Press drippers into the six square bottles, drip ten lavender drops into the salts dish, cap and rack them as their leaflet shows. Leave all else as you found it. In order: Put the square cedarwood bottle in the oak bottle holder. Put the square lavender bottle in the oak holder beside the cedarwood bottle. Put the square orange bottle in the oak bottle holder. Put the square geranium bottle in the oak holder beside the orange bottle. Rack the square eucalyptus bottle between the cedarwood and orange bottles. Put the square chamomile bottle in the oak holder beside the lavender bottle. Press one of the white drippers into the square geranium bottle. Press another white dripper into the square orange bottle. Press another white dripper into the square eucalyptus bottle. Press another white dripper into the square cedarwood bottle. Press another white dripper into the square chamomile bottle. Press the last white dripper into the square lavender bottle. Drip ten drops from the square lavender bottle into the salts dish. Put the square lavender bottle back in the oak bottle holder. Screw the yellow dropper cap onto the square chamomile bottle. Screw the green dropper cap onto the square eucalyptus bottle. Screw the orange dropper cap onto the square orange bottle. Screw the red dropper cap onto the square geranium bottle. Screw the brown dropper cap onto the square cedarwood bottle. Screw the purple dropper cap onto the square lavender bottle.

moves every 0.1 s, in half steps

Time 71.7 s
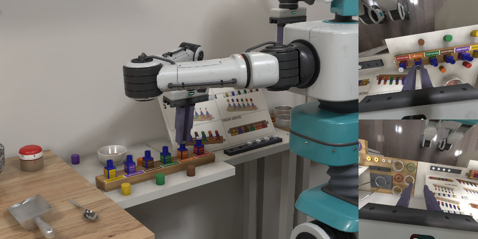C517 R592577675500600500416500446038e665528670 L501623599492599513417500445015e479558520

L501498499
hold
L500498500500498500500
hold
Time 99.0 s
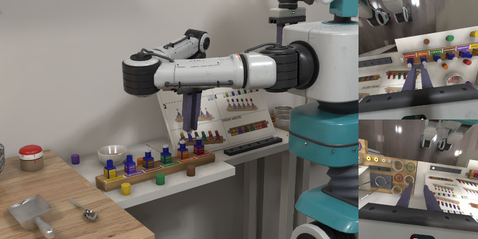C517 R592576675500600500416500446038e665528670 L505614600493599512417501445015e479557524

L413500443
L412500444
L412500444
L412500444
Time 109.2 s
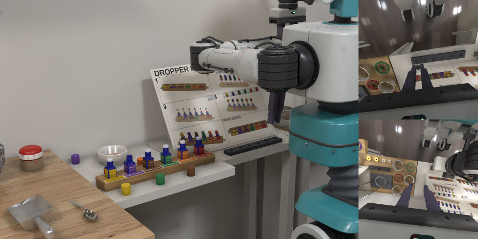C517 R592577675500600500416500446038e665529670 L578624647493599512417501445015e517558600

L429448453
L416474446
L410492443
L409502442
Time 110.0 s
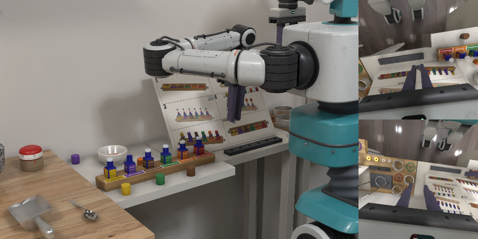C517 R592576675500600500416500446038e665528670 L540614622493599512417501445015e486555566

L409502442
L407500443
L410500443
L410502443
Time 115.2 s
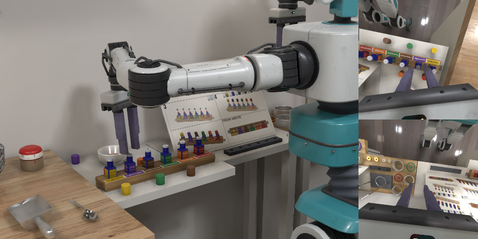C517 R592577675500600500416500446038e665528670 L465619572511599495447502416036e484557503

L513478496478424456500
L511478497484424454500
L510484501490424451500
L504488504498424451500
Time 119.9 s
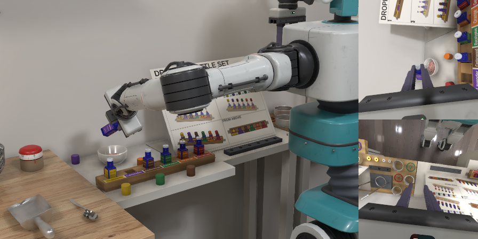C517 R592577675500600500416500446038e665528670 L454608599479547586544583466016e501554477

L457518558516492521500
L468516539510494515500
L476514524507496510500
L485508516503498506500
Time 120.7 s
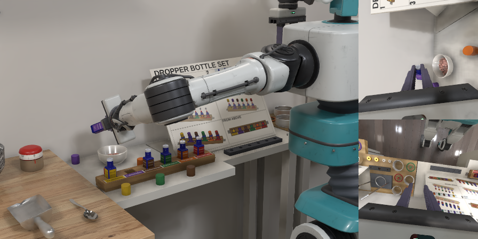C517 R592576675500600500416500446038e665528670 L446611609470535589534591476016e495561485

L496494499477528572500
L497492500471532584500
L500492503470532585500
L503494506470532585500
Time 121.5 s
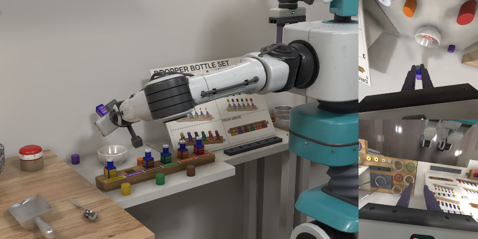C517 R592576675500600500416500446038e665528670 L447608610470534589419539457016e495560485

hold
L500500500
L500500500500500500500
L500500500
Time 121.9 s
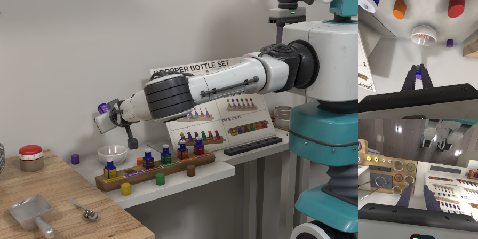C517 R592576675500600500416500446038e665528670 L447608610470534589415532459016e494560485

hold
hold
hold
hold
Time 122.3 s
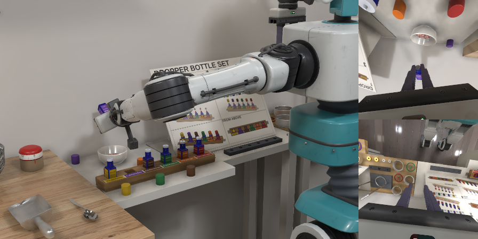C517 R592576675500600500416500446038e665528670 L447608610470534589415532459016e494560485

hold
hold
hold
hold
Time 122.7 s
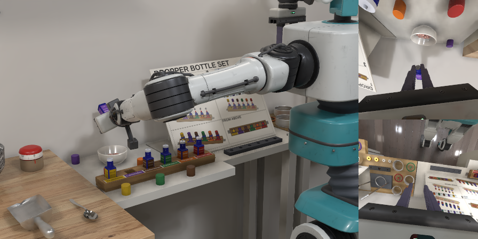C517 R592576675500600500416500446038e665528670 L447608610470534589415532459016e494560485

hold
hold
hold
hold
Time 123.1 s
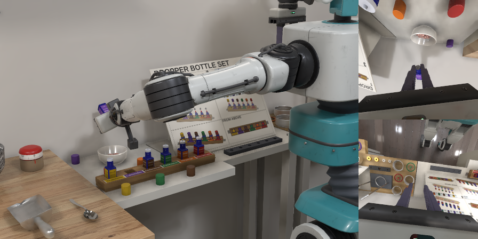C517 R592576675500600500416500446038e665528670 L447608610470534589415532459016e494560485

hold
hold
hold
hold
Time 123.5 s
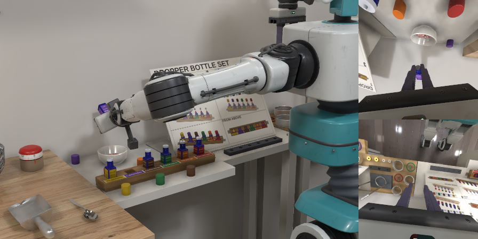C517 R592576675500600500416500446038e665528670 L447608610470534589415532459016e494560485

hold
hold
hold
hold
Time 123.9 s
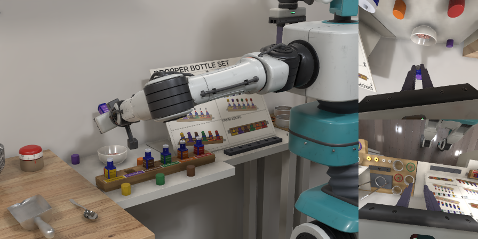C517 R592576675500600500416500446038e665528670 L447608610470534589415532459016e494560485

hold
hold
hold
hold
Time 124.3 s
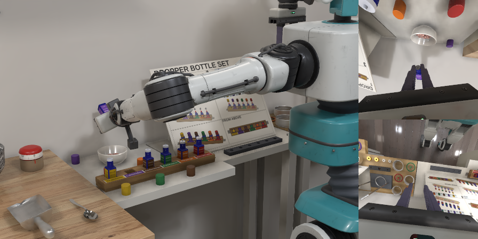C517 R592576675500600500416500446038e665528670 L447608610470534589415532459016e494560485

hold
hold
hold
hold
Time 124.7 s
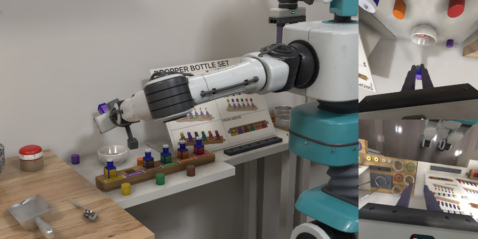C517 R592576675500600500416500446038e665528670 L447608610470534589415532459016e494560485

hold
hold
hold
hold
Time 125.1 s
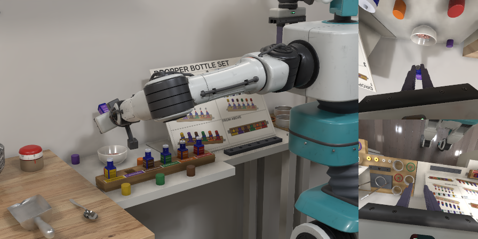C517 R592576675500600500416500446038e665528670 L447608610470534589415532459016e494560485

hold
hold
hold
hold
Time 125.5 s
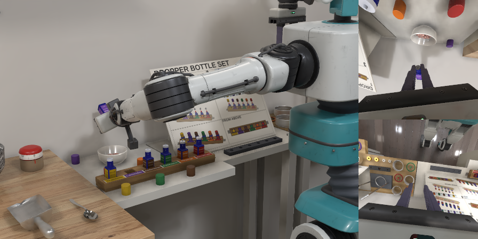C517 R592576675500600500416500446038e665528670 L447608610470534589415532459016e494560485

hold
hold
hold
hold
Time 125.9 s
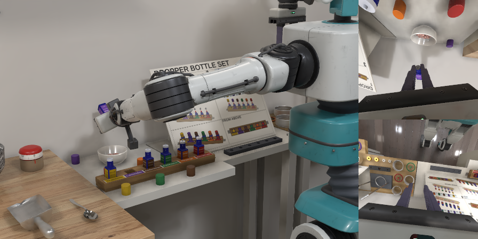C517 R592576675500600500416500446038e665528670 L447608610470534589415532459016e494560485

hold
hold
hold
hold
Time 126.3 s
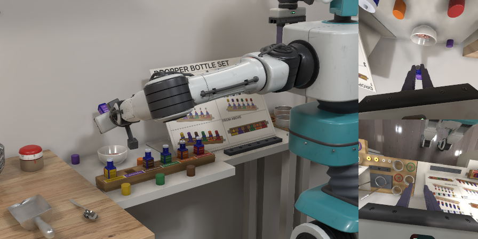C517 R592576675500600500416500446038e665528670 L447608610470534589415532459016e494560485

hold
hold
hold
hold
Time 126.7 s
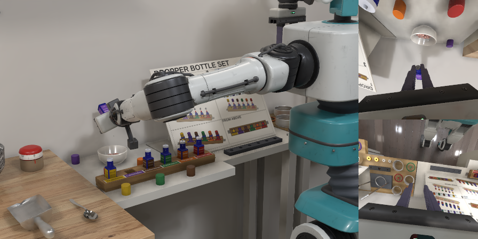C517 R592576675500600500416500446038e665528670 L447608610470534589415532459016e494560485

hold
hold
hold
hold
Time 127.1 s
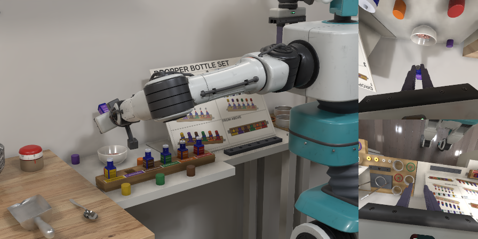C517 R592576675500600500416500446038e665528670 L447608610470534589415532459016e494560485

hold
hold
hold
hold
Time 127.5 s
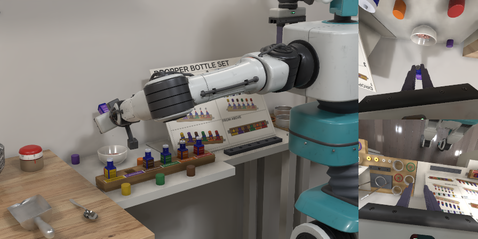C517 R592576675500600500416500446038e665528670 L447608610470534589415532459016e494560485

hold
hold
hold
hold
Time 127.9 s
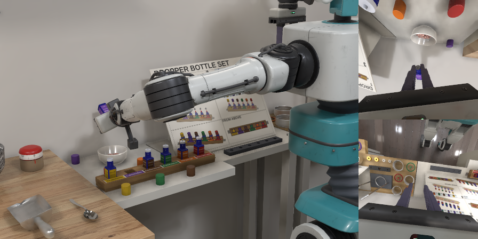C517 R592576675500600500416500446038e665528670 L447608610470534589415532459016e494560485

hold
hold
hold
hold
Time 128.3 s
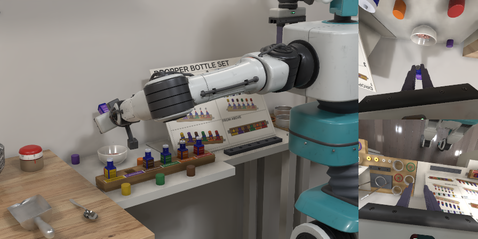C517 R592576675500600500416500446038e665528670 L447608610470534589415532459016e494560485

L500500500501498496500
L499500499508490474500
L497502497515482453500
L497504497521476442500
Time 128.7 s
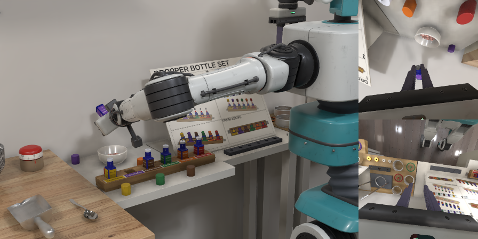C517 R592576675500600500416500446038e665528670 L446608610470535589426550455016e494560485

L496504499526472430500e503506497
L497504497527470420500
L497504497529468416500
L499506496529468416500
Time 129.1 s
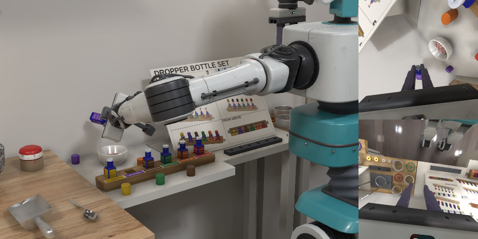C517 R592576675500600500416500446038e665528670 L445609609469534589478588458016e495561485

L500508497529468416500
L501506496526472425500
Re500500500 L510500487514484452500e506488491
L517494480500496480500e507472487
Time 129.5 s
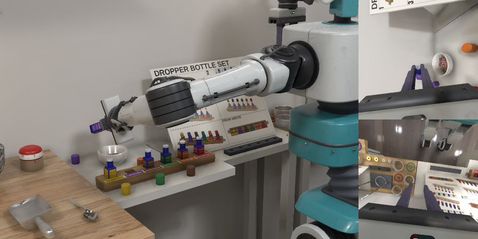C517 R592576675500600500416500446038e665528670 L446610608470535589534591475016e496561484

L520496477493502490500e508472486
Re501498499 L518492479494504492500e513478484
L517494477494504492500e513484481
L517494477493502493500
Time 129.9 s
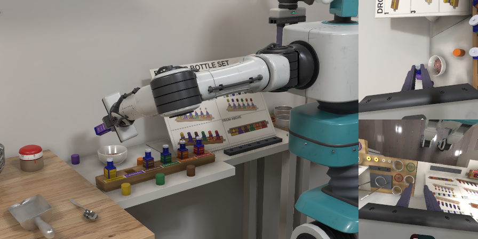C517 R592577675500600500416500446038e665528670 L450610603475542587540587470016e498556480

L518492473491502492500
L535488450484506482500
L554482424476510471500
L560482410464510457500
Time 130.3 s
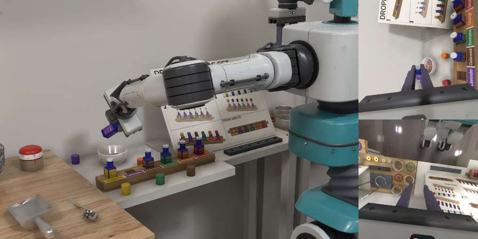C517 R592577675500600500416500446038e665528670 L458607592485555582550576458016e505550474

L554486410456510448500
L530494432454508438500
L508500457460506430500
L501502479484508422500
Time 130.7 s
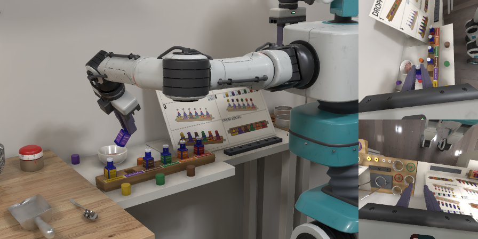C517 R592576675500600500416500446038e665528670 L465605577514576563570538439016e500548479

L503502491510508421500
L501532496519506440500
L499566499512506464500
L501570501505502483500
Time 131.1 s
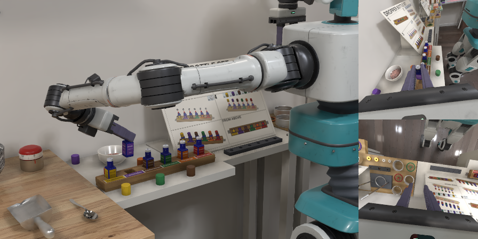C517 R592576675500600500416500446038e665528670 L465612575554555564575502434016e489556492

L501552501
L500528500499500501500
hold
hold
